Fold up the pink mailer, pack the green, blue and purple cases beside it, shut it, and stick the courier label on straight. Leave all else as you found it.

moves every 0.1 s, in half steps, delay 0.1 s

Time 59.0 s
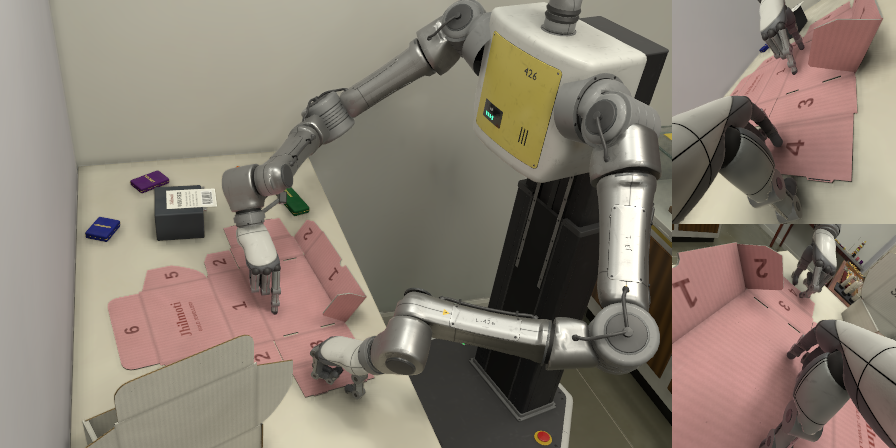C536 R479755542499600498539499408074t509489632i516611634m507547580r489544571e508701641 L516758483489599508583513446028t515480621i517418624m507453580r489456572e627698458

Lt500501502
hold
hold
Lt500502502
hold
hold
hold
Lt499503502
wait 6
Lt499503501
hold
Lt499504501
hold
hold
hold
hold
hold
Lt499504502
hold
hold
hold
hold
hold
L498508509
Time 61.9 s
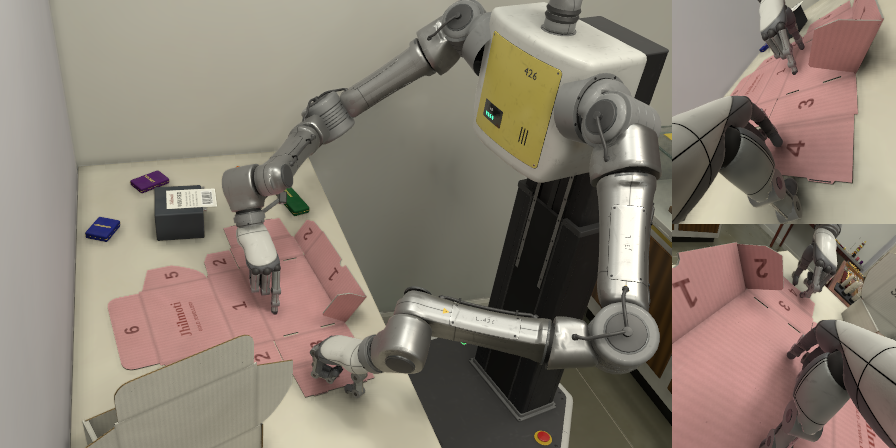C536 R479755542499600498539499408074t509489632i516611634m507547580r489544571e508701641 L516757483490599507583513446028t515480622i517418624m507453580r489456572e627697458

L495508514
L494508519
L494508522t500500501
hold
Lt500497501
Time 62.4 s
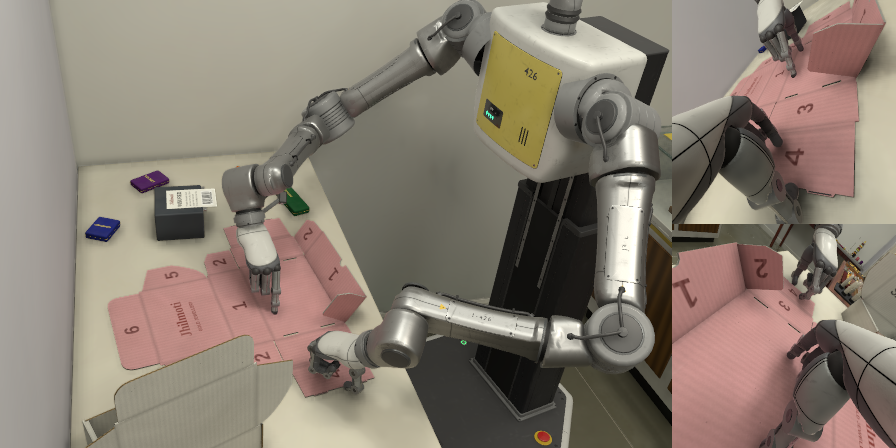C536 R479755542499600498539499408074t509488632i516611634m507547580r489544571e508701641 L515757485490599507583512446033t514485622i517418624m507453580r489456572e625698459

L499508507501500501500t501496501
Lt501495501
L499506507t501494501
L499502507t501493501
L499500507503500503500t501492501
L499498507t501492500
L498496509t502491500
L498494509t502491499
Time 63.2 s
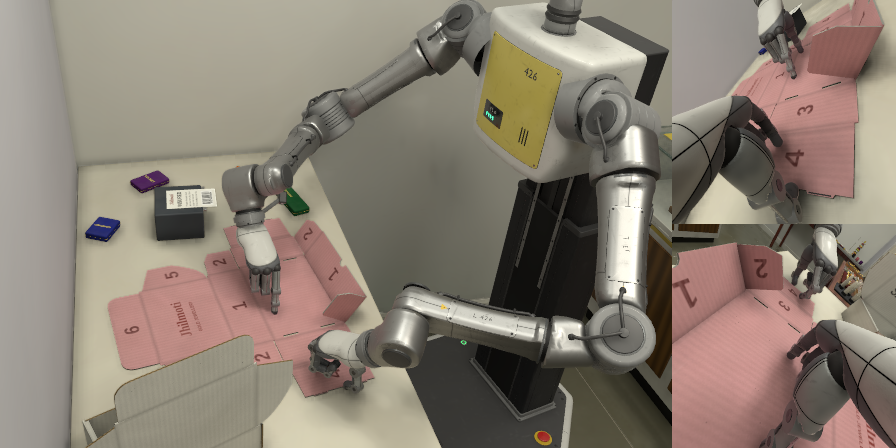C536 R479755542499600498539499408074t509488632i516611634m507547580r489544571e508701641 L515756485489599507583513445032t514484624i517418624m507453580r489456572e626698459

L498492509t502490499
L498492509501500501500t502489498
L498490509t502488498
L498490509501500501500t502488497
L496490510t502488497
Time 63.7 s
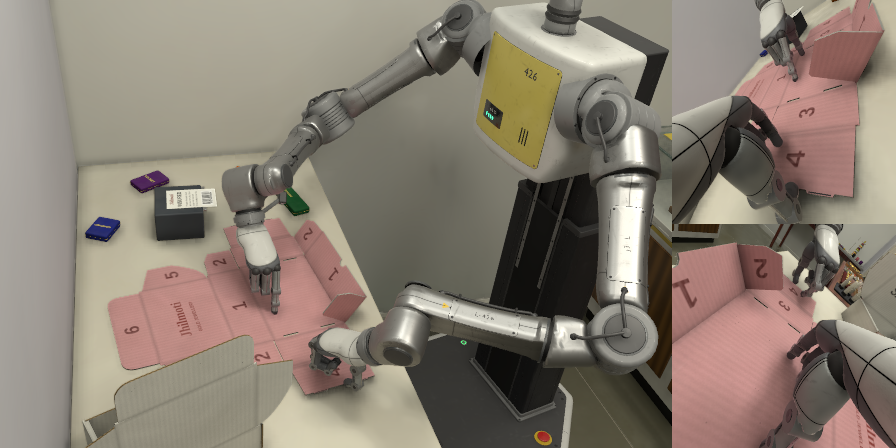C536 R479755542499600498539499408074t509488632i516611634m507547580r489544571e508701641 L515755486488599508582514445031t514484623i517418624m507453580r489456572e626698458

L496492510501498501500t502487497
L495492512
L495490512503500503500t502487497
L495490512t503486497
L495490512
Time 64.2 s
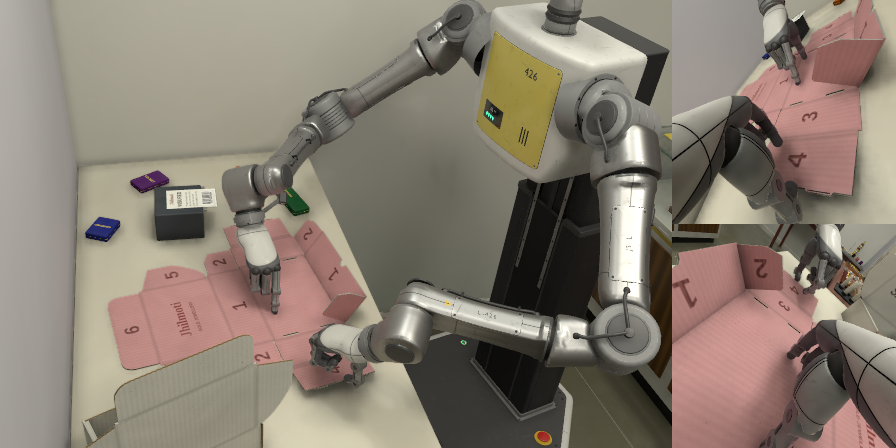C536 R479755542499600498539498408074t509488632i516611634m507547580r489544571e508701641 L515753486487599508582515446031t514483622i517418624m507453580r489456572e627697458

L494490513t503486498
L492488515503500503500
L492488515t503485498
L494490513
L494494513t503484498
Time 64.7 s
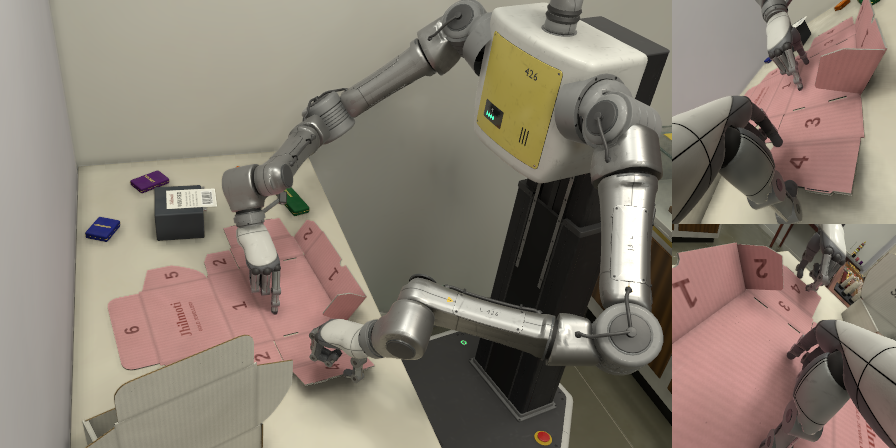C536 R479755542499600498539498408074t509488632i516611634m507547580r489544571e508701641 L515750486486599509582517445030t514482622i517418624m507453580r489456572e627697458

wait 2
Lt503485498
hold
Lt502486498
hold
L494498513
L493492517503498503500
L491488519t502486499
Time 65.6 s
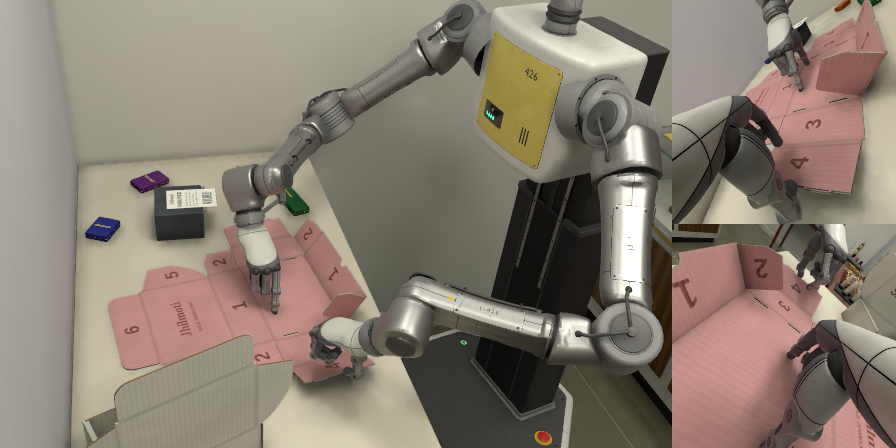C536 R479755542499600498539499408074t509488632i516611634m507547580r489544571e508701641 L515749487486599509582517445029t514482622i517418624m507453580r489456572e627696457

L491486522504500504500
L491486522
L490488523504500504500
L491490516
L496494502
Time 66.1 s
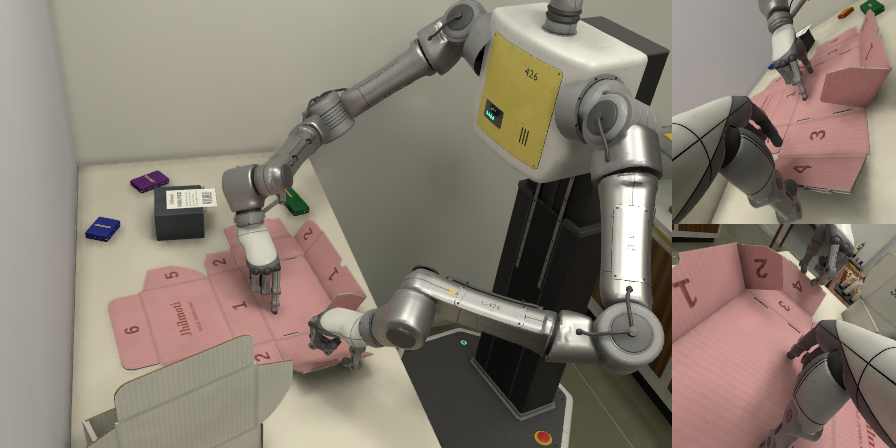C536 R479755542499600498539499408074t509488632i516611634m507547580r489544571e508701641 L514745489483598511582520446029t514481622i517418624m507453580r489456572e627696457

L500504484500500500500
L507524468497500497500t502491499
L508542467495500493500t501496499
L506558481495500493500t500499500
L499552501t500502500
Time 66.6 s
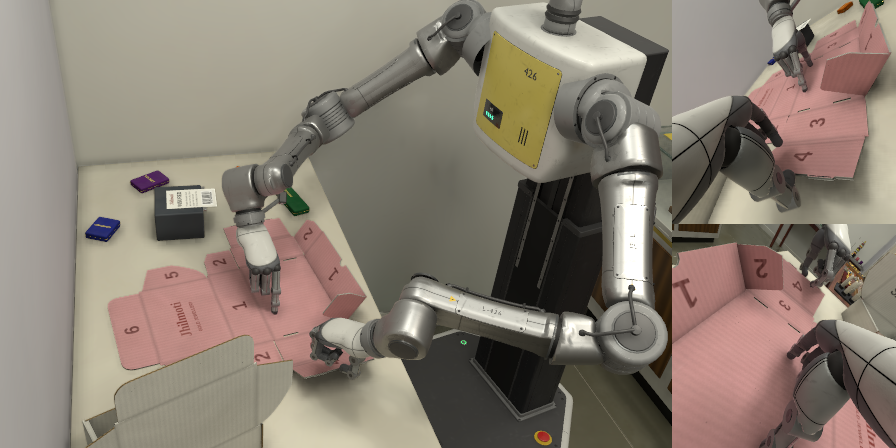C536 R479755542499600498539499408074t509488632i516611634m507547580r489544571e508701641 L515749484486598510582517446019t516471621i517418624m507453580r489456572e628695456

L490524523t499504500
L487488536501500501500t500503500
L487454536505500507500t500499500
L488434535506502508500
Ri502488503 L487432536508502509500t502489499
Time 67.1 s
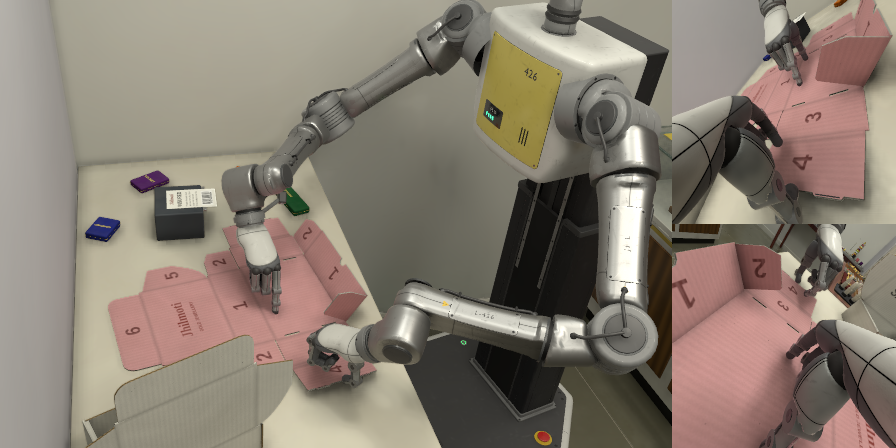C536 R479755542500600498539498408074t509488632i518610635m507547580r489544571e508701641 L513751487485598510582518445034t514486622i517418624m507453580r489456572e626697458

L484434539508502509500t502489499
L481438542506502508500t502490499
L479442545506502505500
L476448551504502504500t501494499
L474454557504502504500
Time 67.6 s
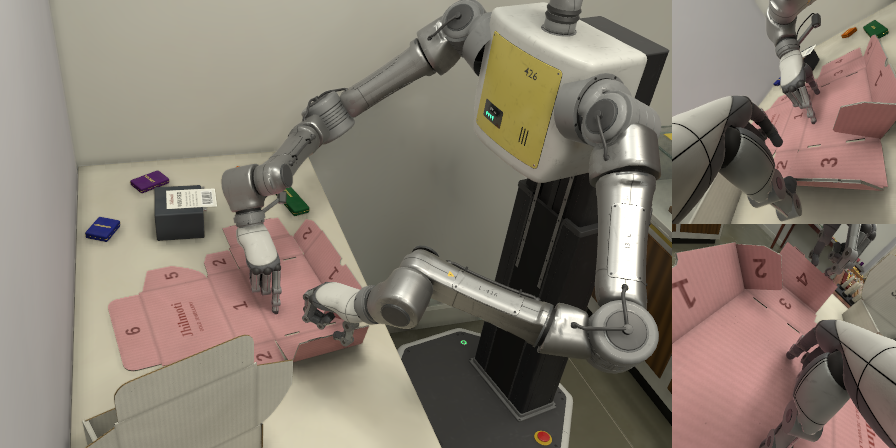C536 R479755542499600498539498408074t509488632i517610635m507547580r489544571e508701641 L510735496479597514579526445026t515478622i517418624m507453580r489456572e624695457

Ri502488503 L473462561t500498500
L474470565502502504500
L473478567t500501501
Ri501487503 L472486568501502501500t500501500
L470496570t500502500
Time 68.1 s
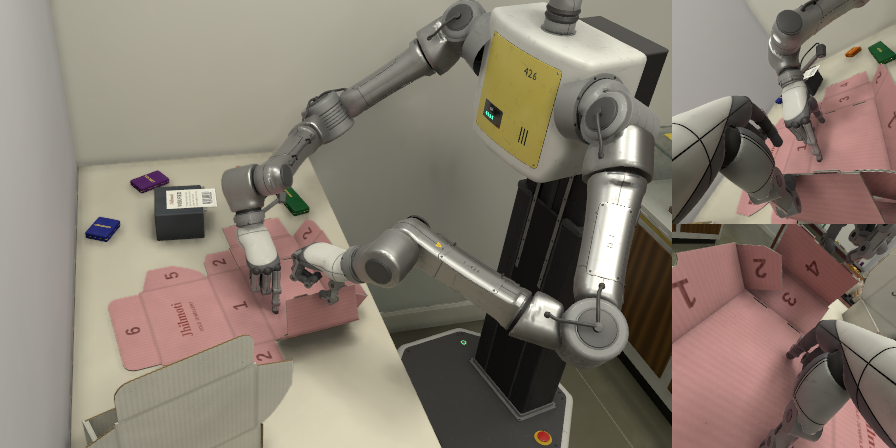C536 R479755542499600498539498408074t509488632i517610635m507547580r489544571e508701641 L503725511476596517578530444024t515476622i517418624m507453580r489456572e614699462

L474502560500502500500t500502500
L481502542499502499500
L495494509497502497500t500502501
L511484464494502492500e500474479
L515472428492502488500
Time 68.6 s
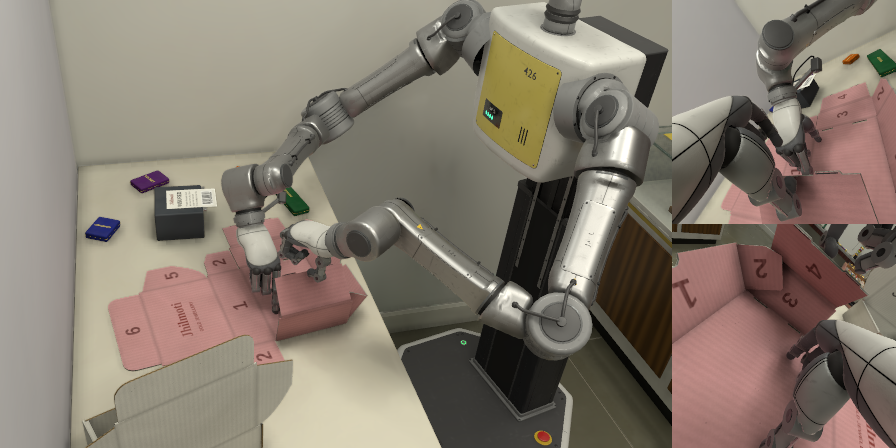C536 R479755542499600498540498408074t509488632i517610635m507547580r489544571e508701641 L497723526477596517577529443026t515478622i517418624m507453580r489456572e604701467

L509468412491506486500t500501500
L485480412491504489500
L452506425494492492500
L428530436497482495500
L420540443497478497500
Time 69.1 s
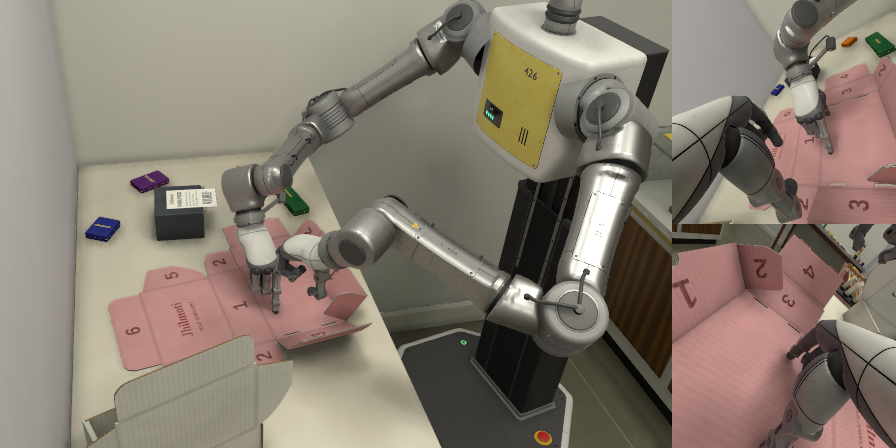C536 R479755542499600498540498408074t509488632i517610635m507547580r489544571e508701641 L495719504487599510579516441028t515480622i517418624m507453580r489456572e602688459

L429548448497480497500
L443560455497484500500
L461576468497488500500
L481592483
L492600491
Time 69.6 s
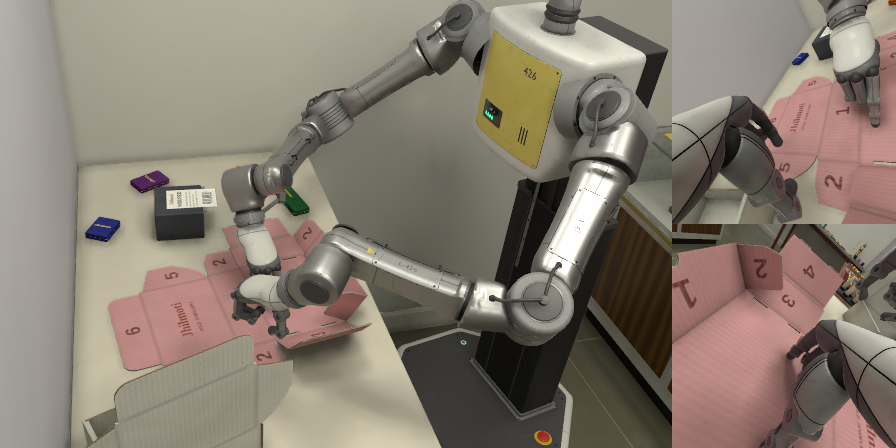C536 R479755542499600498540498408074t509488632i517610635m507547580r489544571e508701641 L479731492489599507587513453028t515480622i517418624m507453580r489456572e592691466

L498598493499498501500
L500584497
L501562499
L500538500
hold
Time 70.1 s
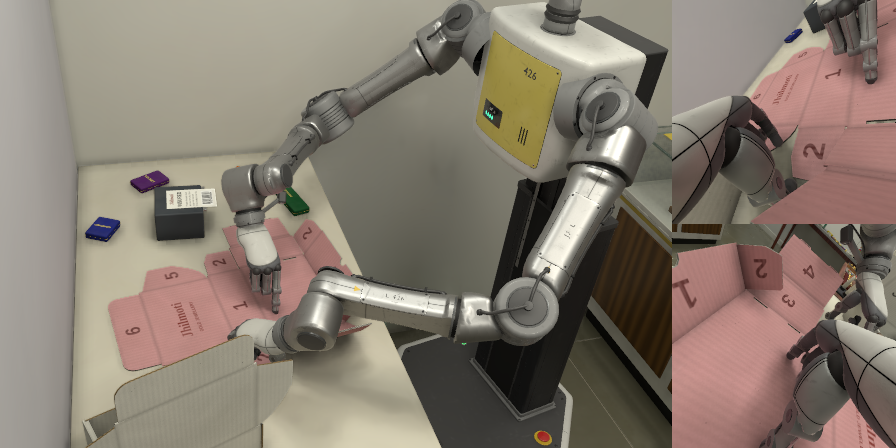C536 R479755542499600498540499408074t509488632i517610635m507547580r489544571e508701641 L478756489489599507588513454028t515480622i517418624m507453580r489456572e591699472

L501508501
Ri501488503
hold
hold
Lt500501502
hold
L500508503
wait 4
Lt500501502
Ri502488503
hold
hold
Lt500502502
hold
hold
hold
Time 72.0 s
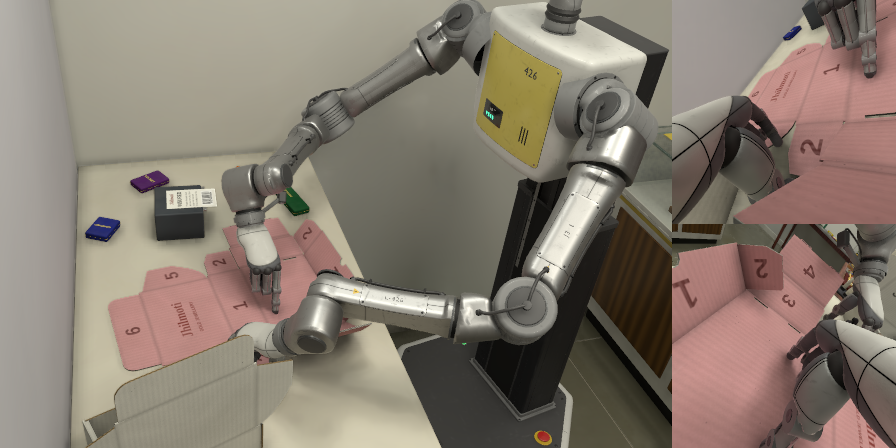C536 R479755542499600498540499408074t509488632i516610635m507547580r489544571e508701641 L478757489489599506588513454028t515480622i517418624m507453580r489456572e591699473

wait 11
L499510507
L499508513
L498508517501498501500
Ri502488503 L498510517
L500510516
L500510516500498500500
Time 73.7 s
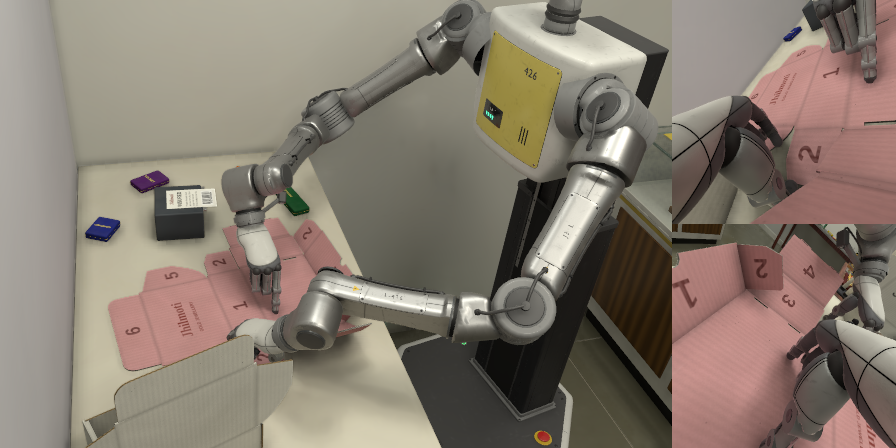C536 R479755542499600498540499408074t509488632i516610635m507547580r489544571e508701641 L477757491488599506588513455030t514482623i517418624m507453580r489456572e590700474

L501510514t500499501
Lt500497501
hold
Lt501496501
L502506510
L502504513t501495501
L502502513t501495500
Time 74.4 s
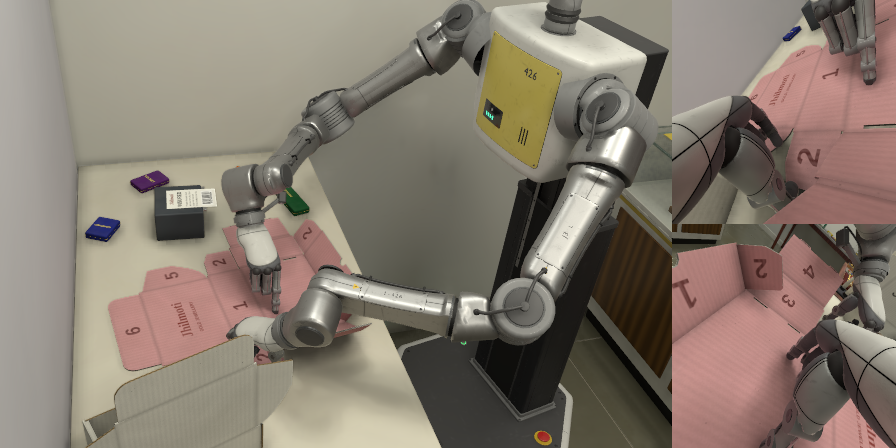C536 R479755542499600498540498408074t509488632i517610635m507547580r489544571e508701641 L477757492488599505588513455031t514483623i517418624m507453580r489456572e590700474

L502498513504498501500t501494500
L501496511t501494499
L501494511t501493499
L502494513501498501500t501492498
L502494513
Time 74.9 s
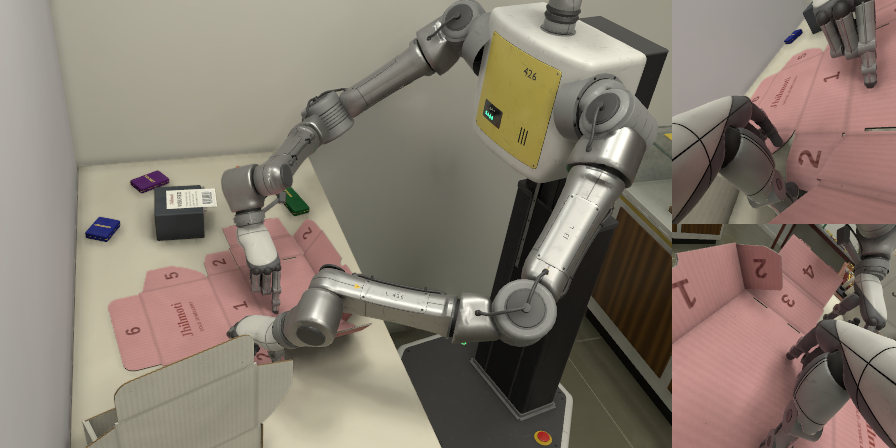C536 R479755542500600498540498408074t509488632i517610635m507547580r489544571e508701641 L477756492488599506588514455031t514483624i517418624m507453580r489456572e591700474

L499492513t502491498
L498492514503498500500t502492498
L498492514t502491498
L498490514503498503500t502491498
L498490514t502490498
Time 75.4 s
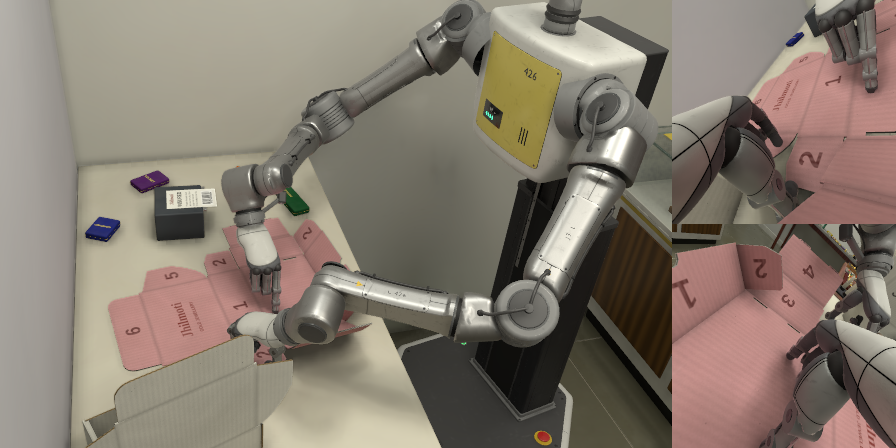C536 R479755542500600498540498408074t509488632i517610635m507547580r489544571e508701641 L477753492487599507588515455030t514483623i517418624m507453580r489456572e592700473

L498492514
L497490516501498501500t502490498
L497490516
Lt502489498
Ri501488502
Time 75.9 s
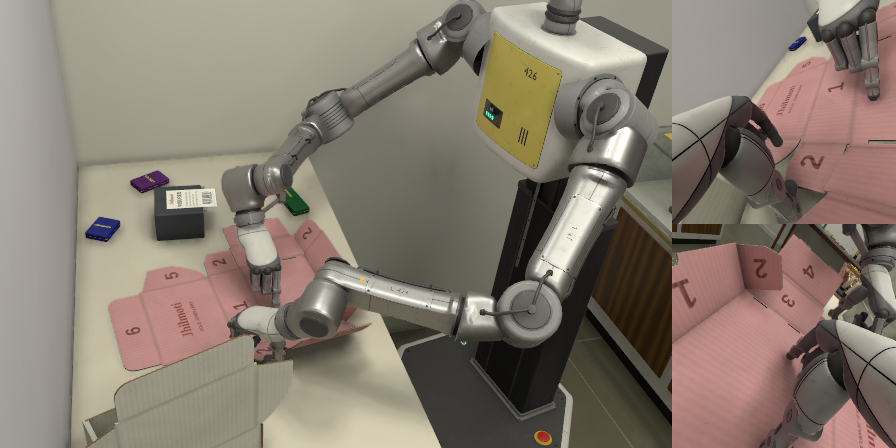C536 R479755542499600498540498408074t509488632i517610635m507547580r489544571e508701641 L477750493485599507588516456029t514482622i517418624m507453580r489456572e592699472

hold
hold
Ri501488503 Lt502489499
hold
L497502513
L497498516503500503500
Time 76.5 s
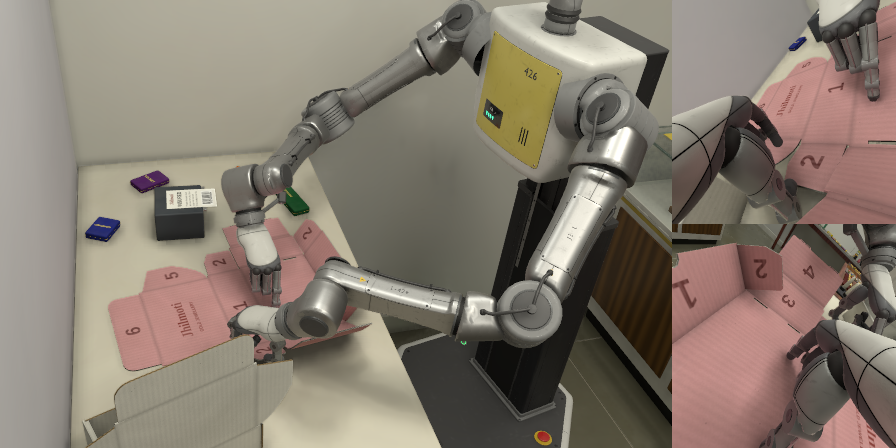C536 R479755542500600498540498408074t509488632i516610635m507547580r489544571e508701641 L477750493485599507588516456029t515481622i517418624m507453580r489456572e592699472

L494492519t502489499
L496490520503498503500
L494488522503498503500
L494490522504498504500
L493490523t502489500
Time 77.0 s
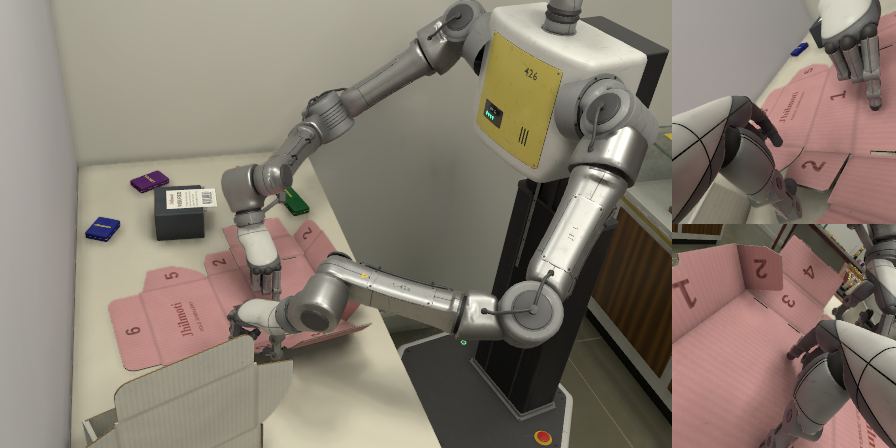C536 R479755542500600498540498408074t509488632i516610635m507547580r489544571e508701641 L476747494483598508588518456028t515480621i517418624m507453580r489456572e593699472

L491492522503500503500
L491494522503500503500
L497502503t502491500
L505516473500498497500
L509536460498498496500t501493500
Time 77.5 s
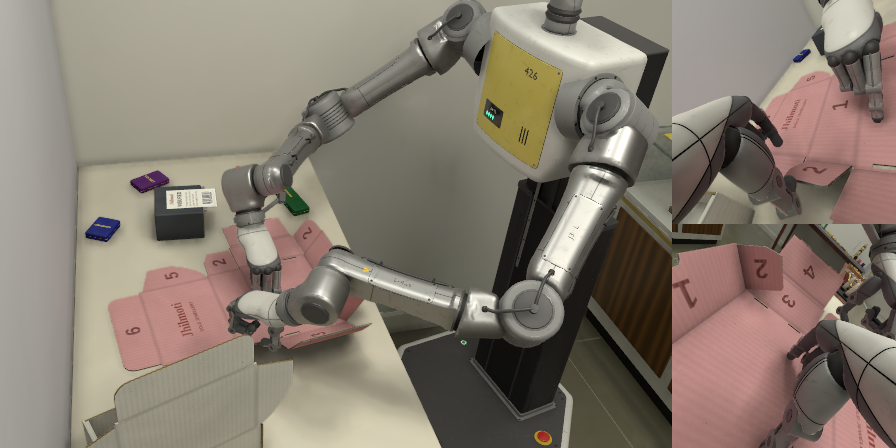C536 R479755542499600498540498408074t509488632i516610635m507547580r489544571e508701641 L476745495482598509588520456024t515476622i517418624m507453580r489456572e593699472

L508554467498500493500t500498501
L502554491497500495500t500501501
L491536519497500497500t499503500
L485506538500500500500t500503500
L482476551503500505500t500500499
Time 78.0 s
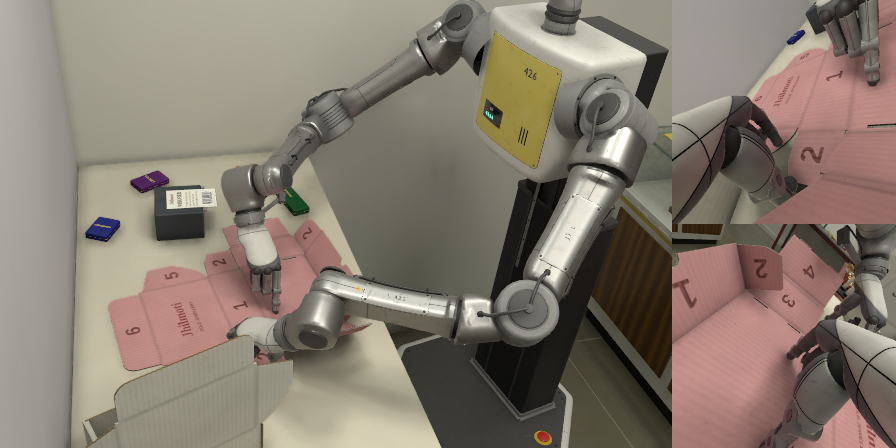C536 R479755542500600498540498408074t509488632i516610635m507547580r489544571e508701641 L476756491486599507588515456028t515480623i517418624m507453580r489456572e592700473

L483460562506500511500
L480454568509498514500t502488498
L478466576511496512500t503482499
L474484584512496511500t504477498
L470514591512496511500t504474498
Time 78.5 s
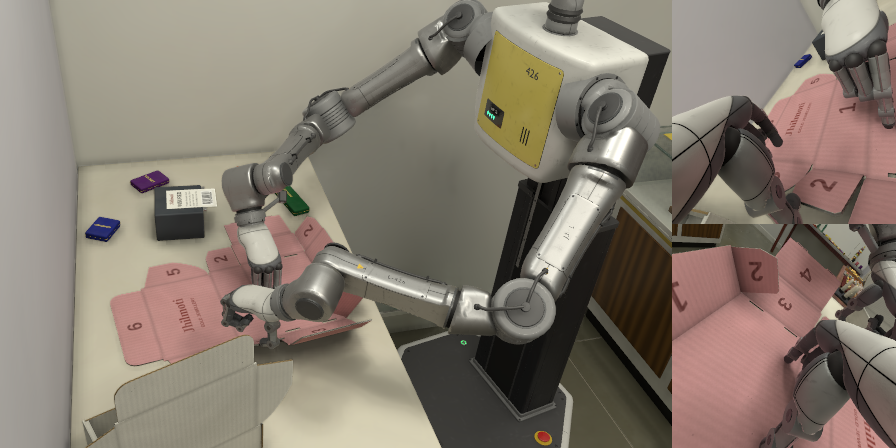C536 R480755542501600497540497408068t509490632i517602637m507547580r489544571e508701642 L471743502477597510586525455040t513492621i517418624m507453580r489456572e590700475

Ri500498500 L470544585510496509500t504477500
Ri500498500 L470546561
Ri499497500 L481540539501496501500t501496500
L490532523500498500500t500501500
L495516509t499505501
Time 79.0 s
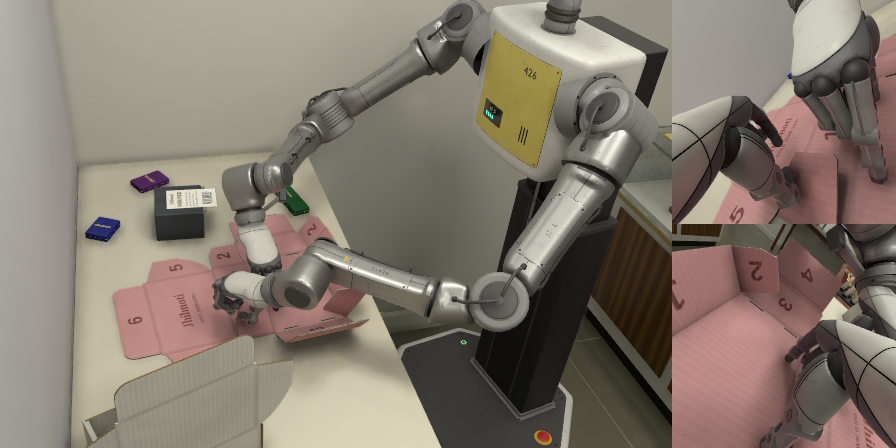C536 R480755543500600498540498408067t509492632i517604636m507547580r489544571e508701641 L465752520474595514585530457016t517468620i517418624m507453580r489456572e585707487

Ri499496501 Lt499506501
Ri499496501 L500502497t499507501
Ri499495501 Lt499507501
L500502497t499506501
Lt499505501
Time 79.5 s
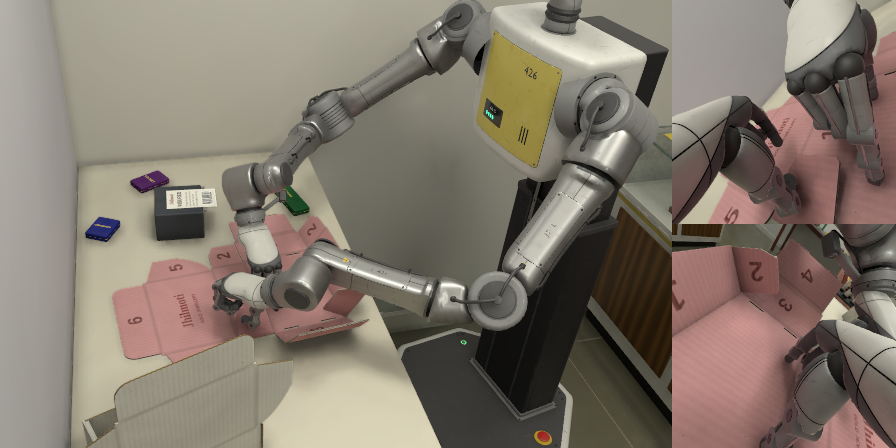C536 R480755543501600497540497408067t509492632i517604636m507547580r489544571e508701641 L464753520473595514585530457024t515476621i517418624m507453580r489456572e584708489

L498504496t499504500
Lt499504500
L498504496
hold
Ri498496501
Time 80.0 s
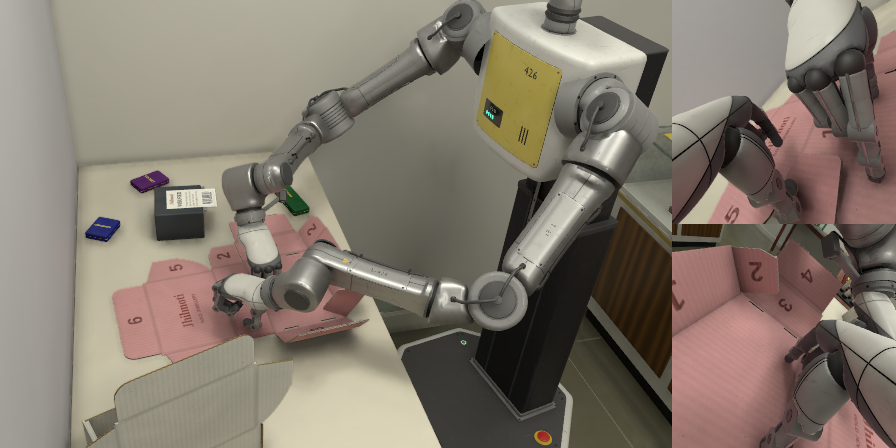C536 R480755543501600497540497408067t509492632i517604636m507547580r489544571e508701641 L464753520473595514585530458029t515481622i517418624m507453580r489456572e584708488

Lt500501501
hold
Ri498497500 Lt500500501
Ri498499500
Ri498500500
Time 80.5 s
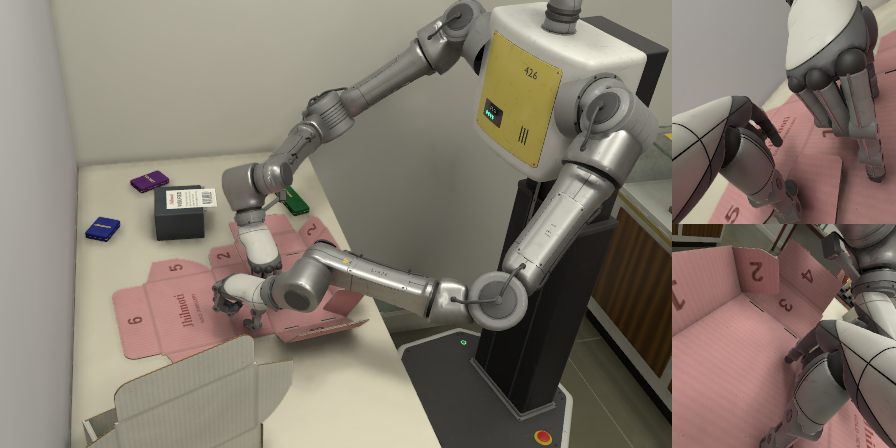C536 R480755543501600497540497408067t509492632i517603637m507547580r489544571e508701641 L464753520473595514585530458029t514481622i517418624m507453580r489456572e584708488

Ri498500499 Lt500499500
Ri498502499
Ri498503499
Ri498506498
Ri498507498
Ri498508497 Lt500499499
Ri499510497
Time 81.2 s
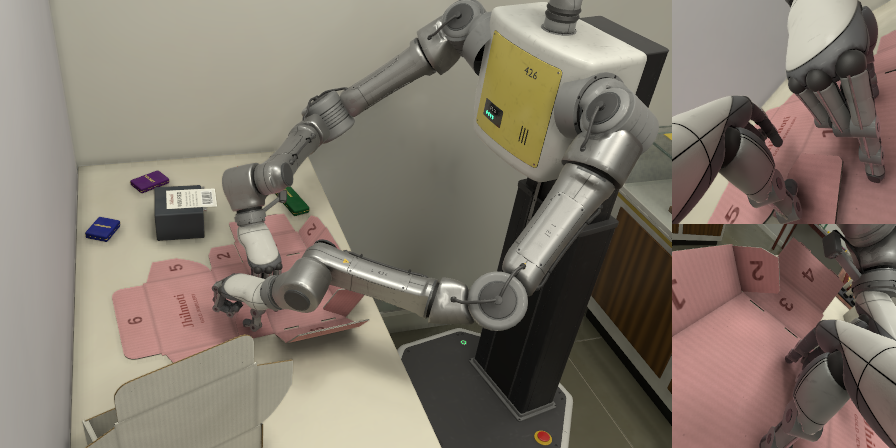C536 R480755543500600498540498408067t509492632i516604637m507547580r489544571e508701641 L464753520473595514585530458029t515481623i517418624m507453580r489456572e584708488

Ri499510496
Ri499511496 Lt500499500
Ri499509497
Ri499510496
Ri500510496
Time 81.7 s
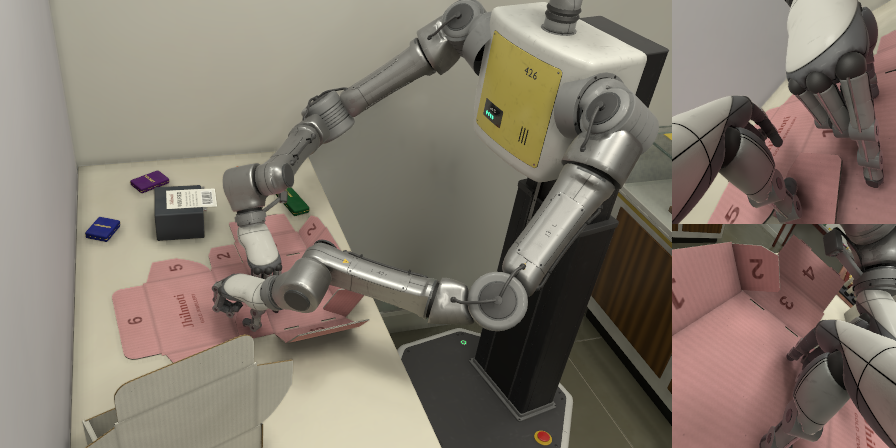C536 R480755543499600499540500408069t509492633i516609635m507547580r489544571e508701641 L464753520473595514585530458027t515479622i517418624m507453580r489456572e584708488

Ri500509496
Ri500510496
hold
Ri501510496 Lt500499501
Ri501510496
hold
Ri501511496
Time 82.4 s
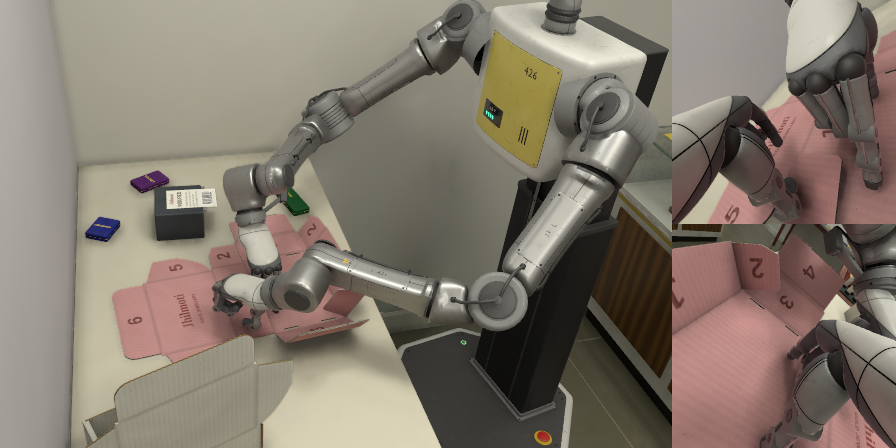C536 R479755543499600500539500408070t509493633i516611635m507547580r489544571e508701641 L464753520473595514585530458027t515479622i517418624m507453580r489456572e585708488

hold
Lt500501500
Ri501503499
R500526506t501509503i500497502 L499500501500502500500t501498500i500502500
R502510504t501510502i500490503 L502496507497514497500t501495500i500505500
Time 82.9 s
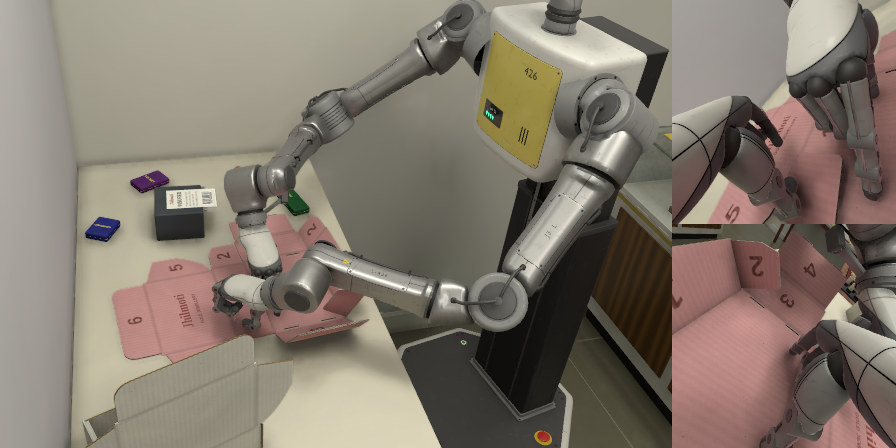C536 R480756543498600501539502408075t509492632i516619632m507547580r489544571e508701640 L464753520473595514585530458027t515479622i517418624m507453580r489456572e585708488

R502492504t501509501i500486503 L504492511497528495500i500505500
R505482507497506497500t501507501i500484504 L504486514497536495500t501495500i501505500
R511478512499516499500t501505500i500488502 L508482515497536495500t501496500i501505500
R518484516497526500500t500501500i500497501 L513480512497536495500t501496500i501505500
R521492516497532500500t501517500i501484501m500500498r500500499 L514480505494536495500t501495500i500505500
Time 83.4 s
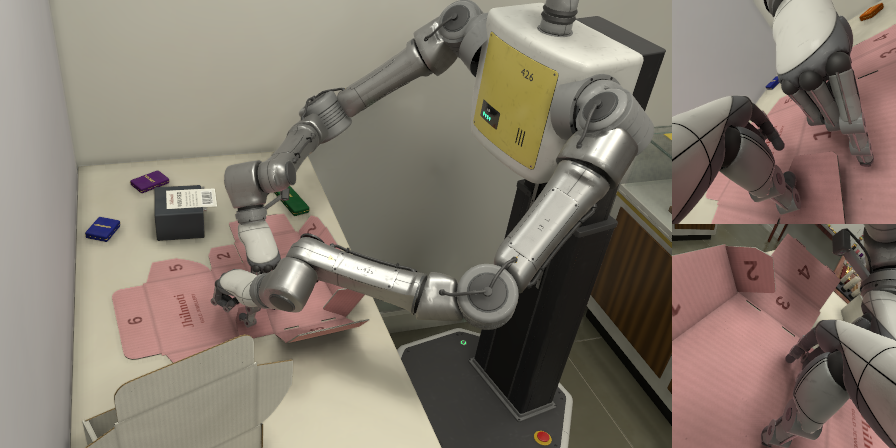C536 R480753544500600501534501406058t510500634i516602636m507547580r489544571e508701644 L465752522480597517574526438016t516472622i518426624m507453580r489456572e578699483

R521500516500534500500t500501500i500499500m500500499r500499500 L518486486491534492500t501495500i500505500
R519502514500534500500t500503500i500499500 L522492469488530489500t501495500i500505500
R519502514500534500500t499494500i500505499m500500501 L526494459485530490500t501495500i501505500
R519500514500536500500 L527492457485530490500t500499500i500502500
R519500514499536501500 L526492459485530490500t500495499i501506498m500500499r500500499
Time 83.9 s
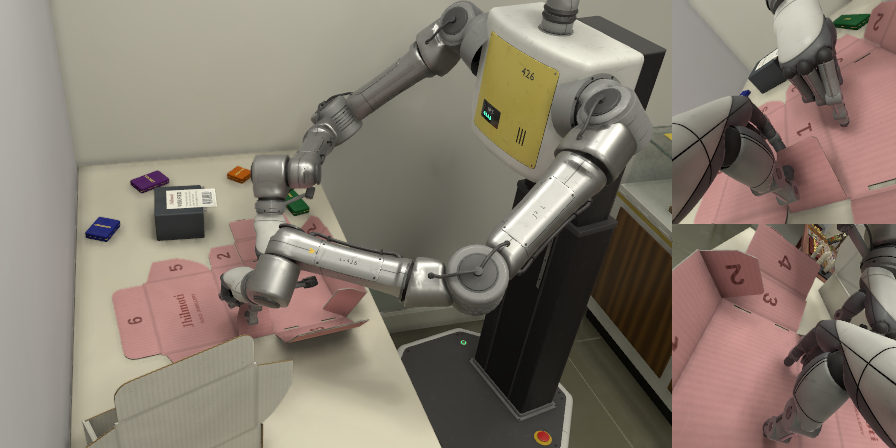C536 R485752548500600500503500400050t511506634i516597636m507547579r489543571e516709653 L470749517492599512552514416005t517465622i518433624m507453580r489456572e571689481

R521500516499534501500i500501500 L524494460487528491500t500494498i501506497m500500498r500500497
R521500516500534500500 L517496475490516494500t500493498i501507497m500500497r500500497
R521500513500534500500 Lt500495499i501507498m500500498r500500497
R521500513501534501500 Lt500495499i501506498
R516502515501534501500 L503500500500500500500t500495499i501506498m500500499r500500498
